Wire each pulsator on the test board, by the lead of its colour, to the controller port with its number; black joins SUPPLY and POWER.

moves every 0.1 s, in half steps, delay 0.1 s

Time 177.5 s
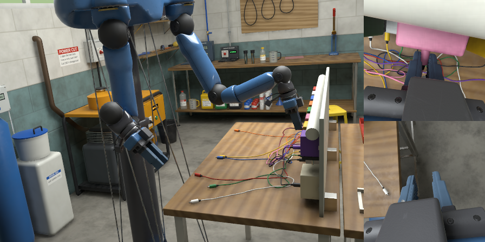C515 R474606521564573477466500406029e437594608 L612617611525596490462500408013e536584663

L534498487
L532498487
L522500490
L509498495
L498500501
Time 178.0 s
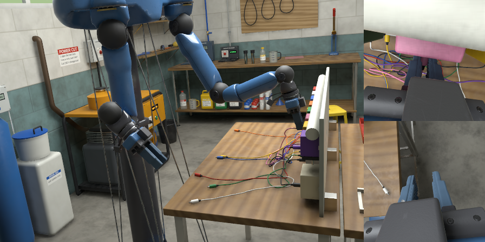C515 R474606521564573477466500406029e436594608 L613617611524597490462500408013e538582662

L496500501
hold
hold
hold
L498500501500500500515
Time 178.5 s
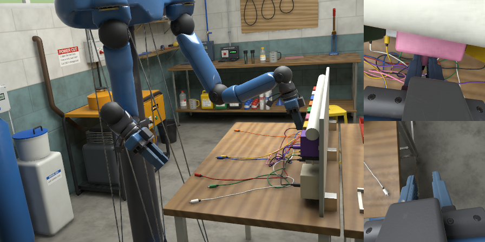C515 R475606520564573477466500406029e437594608 L613617611527596489462500408013e536583663

hold
hold
hold
L498498501
hold
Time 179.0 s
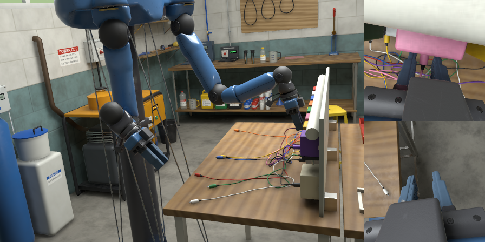C515 R475606521564573477466500406029e437594608 L613617611527596489462500408028e536584663

L498494501500502500506
L490474503500508500500
L476452504500518500500
L451450501500538500500
L429464497500556500500
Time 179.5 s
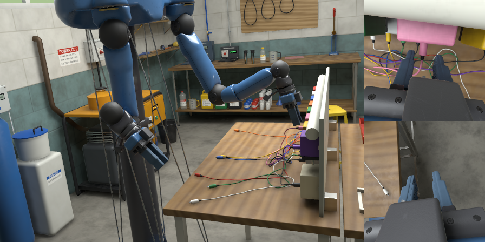C515 R475606520564573477466500406029e437594608 L609610611525596486452500412034e535584663

L415482492501566502500
L410496489501568502500
L411512487500568500500
L413524484500568500500
L413530484501568502500
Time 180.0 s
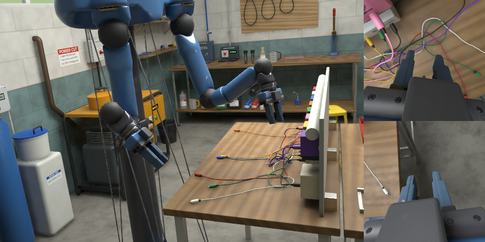C515 R475606521564573477466500406029e437594608 L586608608513596474410500457034e525589669

L415534484501568502500
L419538483500568500500
L421542482500568500500
L421544484501568502500
L423544484501568502500
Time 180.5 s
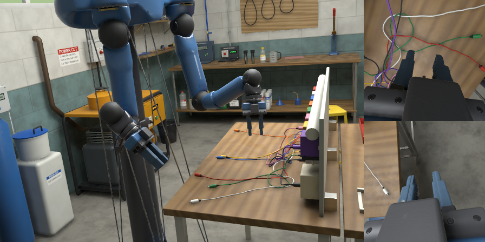C515 R475606521564573477466500406029e437594608 L563619603494596472402500520034e516592674

L425544483500568500500
L425544485500568500500
L424546486500568500500
L424546486500568500500
L426548487500568500500
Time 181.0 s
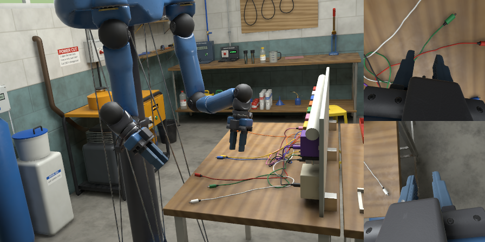C515 R475606521564573477466500406029e437594608 L542631599479596482435500576034e511592675

L430548488500568500500
L435548489500564500500
L442550491500556500500
L459548495498540501500
L475540499498522501500
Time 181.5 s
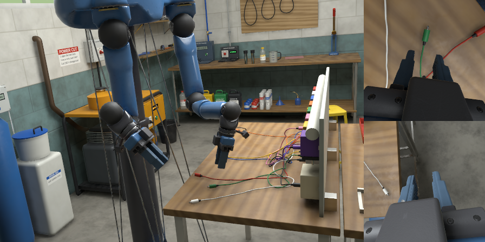C515 R475606520564573477466500406029e437594608 L524645596473596497488500599034e509592671

L487524499
hold
L502498499500500500500
hold
L500502500
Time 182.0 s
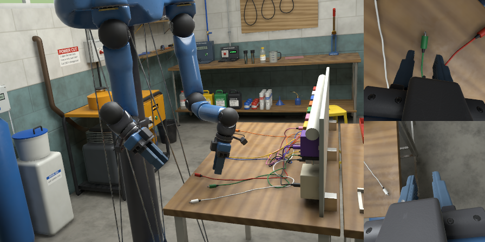C515 R475606521564573477466500406029e437594608 L522649595473596498494500600034e509592671

L494520500500496500500
L489538499500492500500
L485550500500492500500
L485554500500492500500
L489546499
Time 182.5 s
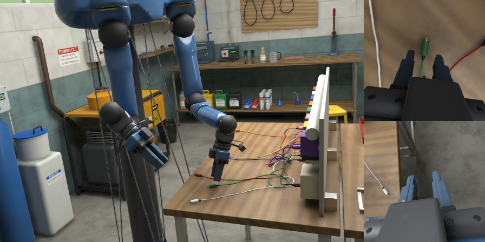C515 R475606521564573477466500406029e437594608 L519658595473596497489500599034e508592671

L491536498
L494522500
L498512501
L500506500
hold
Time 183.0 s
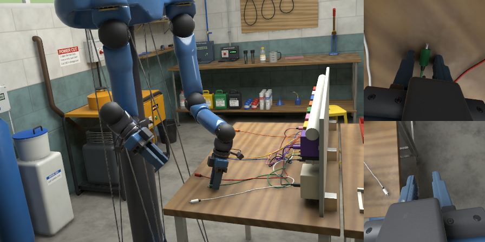C515 R475606520564573477466500406029e437594608 L518666595473596497488500599034e508592671

L500500500500500500466
hold
hold
hold
hold
hold
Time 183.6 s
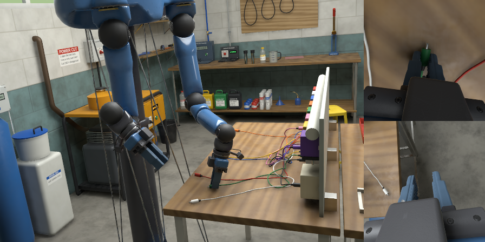C515 R475606520564573477466500406029e437594608 L518666595473596497488500599014e508592671

hold
hold
L502472501500496500500
L507440504500486500500
L526426514500466500500
L548428524500446500500
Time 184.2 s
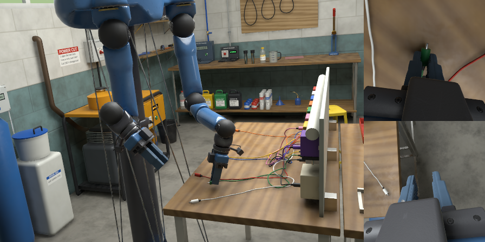C515 R475606520564573477466500406029e437594608 L518659595473596495483500599014e507592673

L564436530500434500500
L573444534500432500500
L579452539500430500500
L581458540500430500500
L582460542500432500500
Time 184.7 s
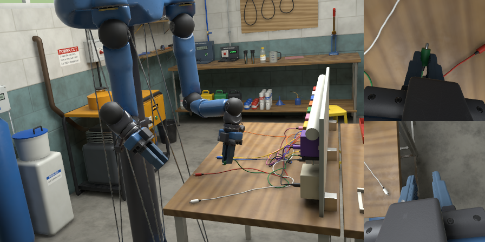C515 R475606521564573477466500406029e437594608 L536643604480596480431501572014e505594683

L584462542502432499500
L584464542502432499500
L584464543500432500500
L585466545500434500500
L587468545502434499500
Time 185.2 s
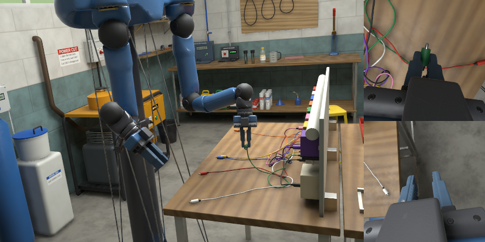C515 R475606521564573477466500406029e437594608 L558632615495596472401500515014e505594686

L587468545502432499500
L587468545502432499500
L585470545500432500500
L585472547499432498500
L587474547501434498500
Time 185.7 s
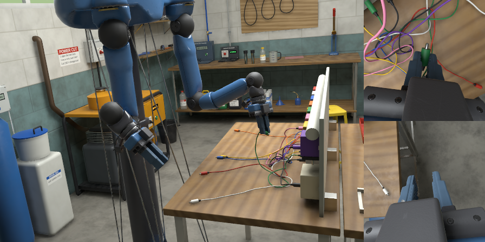C515 R475606520564573477466500406029e437594608 L582623628512596475412499453014e511593683

L588476542502434499500
L590480534500436500500
L589484523500442500500
L574494507502462499500
L552502492501484498500
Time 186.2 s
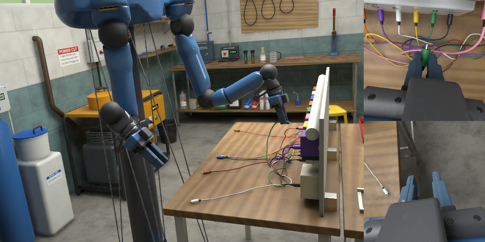C515 R475606521564573477466500406029e437594608 L607618639524596487455499411014e525590678

L525502491499496498500
hold
hold
L498500501
hold
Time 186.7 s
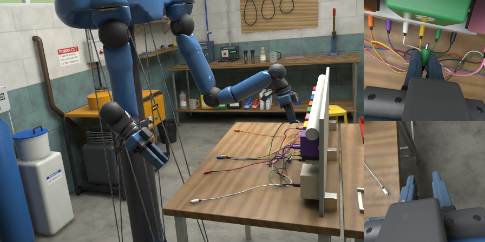C515 R475606520564573477466500406029e437594608 L614618638526596489462500408014e530589675

L504500501
L518500504
L529498507
L530496502
L526498495
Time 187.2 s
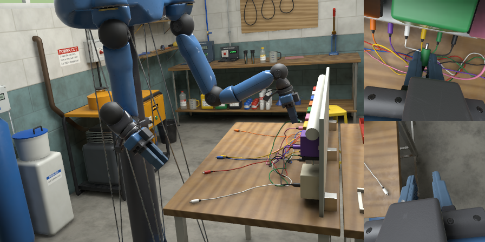C515 R475606520564573477466500406029e437594608 L617618638526596489462500408014e533588675

L521500492
L518498491
L518498491
L522498490
L526498489
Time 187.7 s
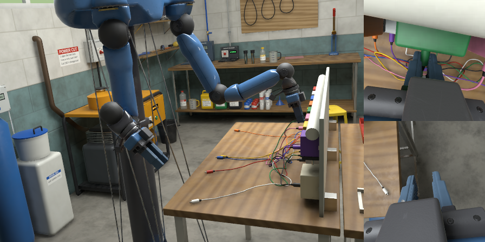C515 R475606521564573477466500406029e437594608 L622618637525596490462500408014e538585673

L530498488
L526498489
L523500492
L511500495
L500500500
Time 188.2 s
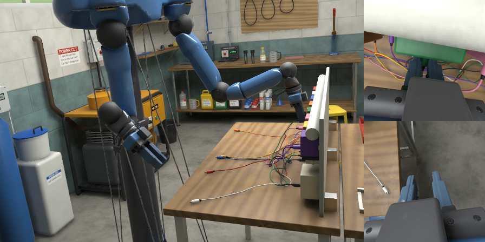C515 R474606521564573477466500406029e436594608 L624618636523597490462500408014e541583672

L498500501
hold
hold
hold
L499500498500500500514
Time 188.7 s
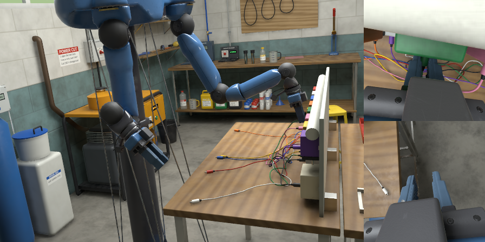C515 R475606520564573477466500406029e437594608 L624618636525596490462500408014e539585673

hold
hold
hold
hold
hold
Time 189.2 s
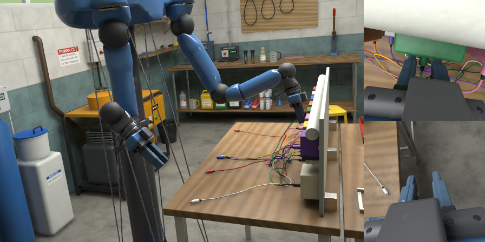C515 R475606521564573477466500406029e437594608 L624618636525596490462500408028e539585673

L499496502500498500506
L492474508500496500500
L484454519500488500500
L475452552500468500500
L465460586500450500500
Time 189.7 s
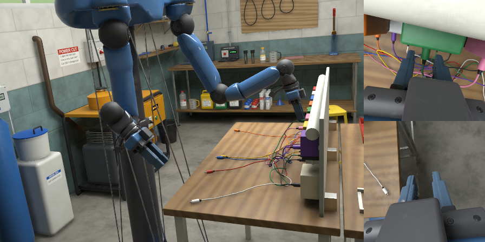C515 R475606520564573477466500406029e437594608 L622613638526596491466500406034e538585673

L460478606500440500500
L461496616500436500500
L462508620500434500500
L462516620501432502500
L462526620501432502500
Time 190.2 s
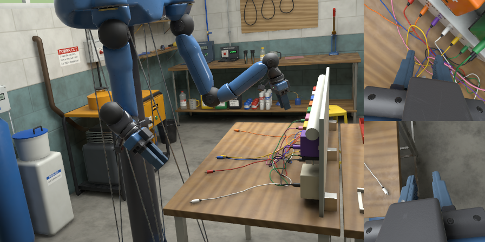C515 R475606521564573477466500406029e437594608 L612608666528596505520499402034e528590681

L462532618500434500500
L461534616502434499500
L461536614502434501500
L462538614502434499500
L462540614502434499500
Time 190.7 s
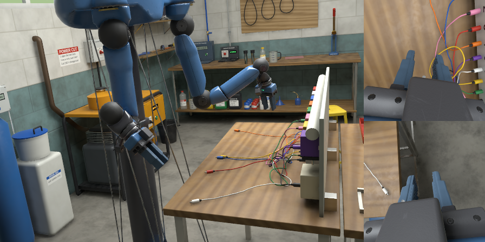C515 R475606521564573477466500406029e437594608 L601616698518596520574500433034e517593688

L462542612500434500500
L461540610500434500500
L459540610502434501500
L460540612502434501500
L462540612502436499500
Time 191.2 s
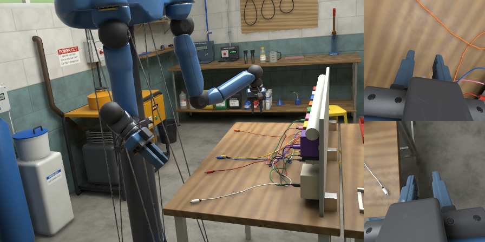C515 R475606521564573477466500406029e437594608 L590627728503596527599500489034e514593692

L461540610500436500500
L461542608500434500500
L462544606502434499500
L464546597502440499500
L467548584500448500500
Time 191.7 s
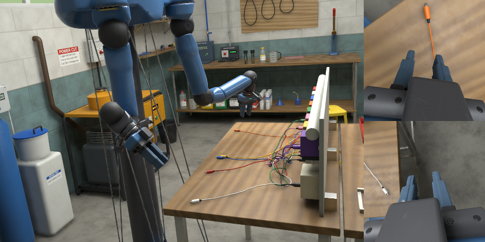C515 R475606521564573477466500406029e437594608 L579639758487596524587500549034e520591700

L478546556500464500500
L487540528502482499500
L494524510
hold
hold
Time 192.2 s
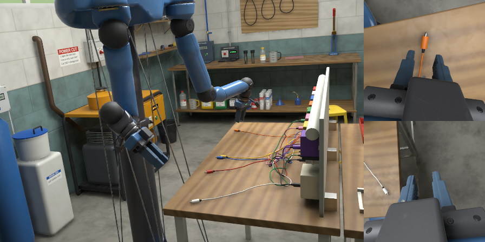C515 R475606521564573477466500406029e437594608 L573650771480596519570500572034e524589707

hold
hold
hold
hold
L501498502
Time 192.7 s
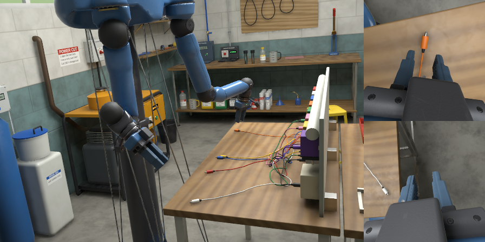C515 R475606521564573477466500406029e437594608 L573650771481596520570500571034e524589707

hold
hold
hold
L497520503500498500500
L491540506498496501500
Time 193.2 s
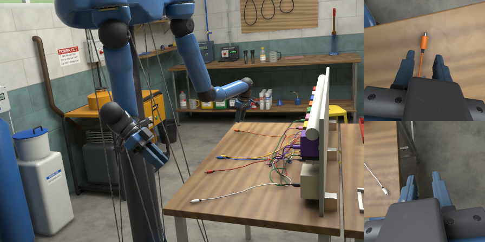C515 R475606521564573477466500406029e437594608 L573650771481596520570499571034e524589707

L488552508498496501500
L488554509500496500500
L492548508
L495536505
L497522503
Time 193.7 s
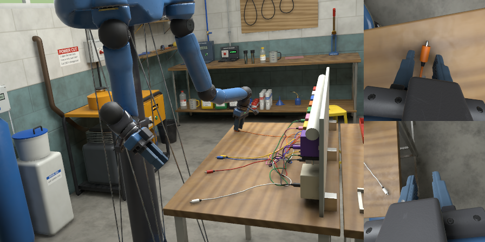C515 R475606521564573477466500406029e437594608 L570663773480596518568500574034e525588710

L496512501
L498506501
hold
L500502500500500500467
hold
hold
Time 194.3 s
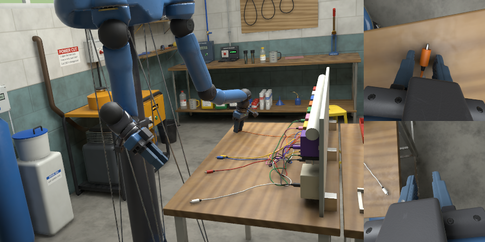C515 R475606520564573477466500406029e437594608 L570666773480596519568500574034e525588710

hold
hold
hold
hold
hold
L501472498500504500500
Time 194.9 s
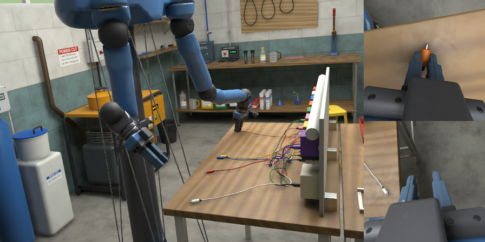C515 R475606520564573477466500406029e437594608 L570666773480596518568500574014e525588710

L504444493500512500500
L513428472500532500500
L523426448501552502500
L531434430501564502500
L536446418500566500500
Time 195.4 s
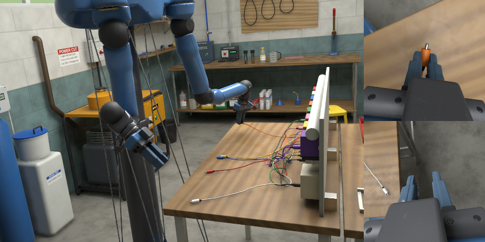C515 R475606521564573477466500406029e437594608 L574650766486596524586500551014e520591703

L539456413500566500500
L540462412498568501500
L540464412498568501500
L540464410500566500500
L539464408500566500500
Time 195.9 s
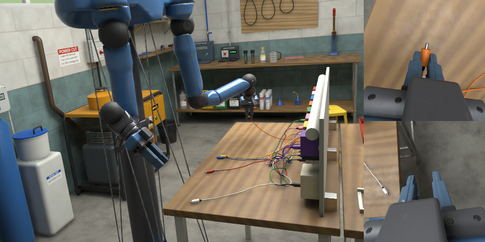C515 R475606521564573477466500406029e437594608 L585638742503596528599500490014e512593693

L539466407498568501500
L541468406498568501500
L541468406500566500500
L540470404500566500500
L540472404498566501500
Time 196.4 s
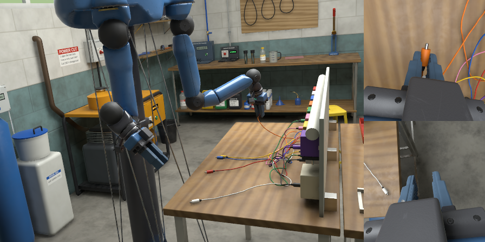C515 R475606520564573477466500406029e437594608 L596629716518596522574501433014e509594690

L540472404498566501500
L540472402498566501500
L538474403500568500500
L540474404500566500500
L542476404498566501500
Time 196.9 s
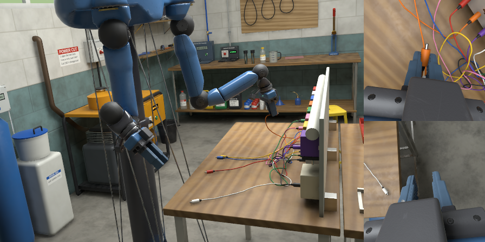C515 R475606521564573477466500406029e437594608 L606622690527596507520501402014e515593688

L543478406498566501500
L549484412498562501500
L553488421498554499500
L549496445499534498500
L540502471500514500500
